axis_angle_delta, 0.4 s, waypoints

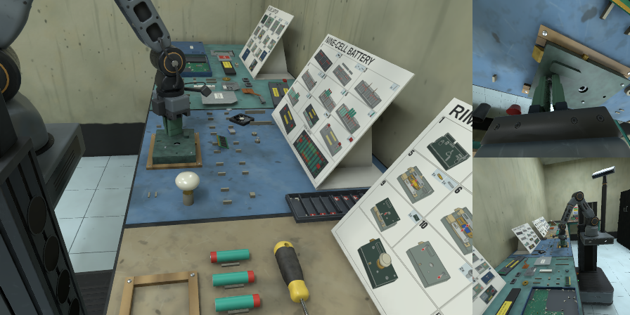R 196 -333 842, 0 -1 -100, -83 -55 1, 8. Base. Camera -597 -371 1225, 85 -15 -51, -15 -99 4

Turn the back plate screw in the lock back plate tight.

position: 1.0 0.2 0.0; rotation: 0.00 -0.01 -1.00 51.0; gripper: 0.0
base: 0.0 0.0 0.0
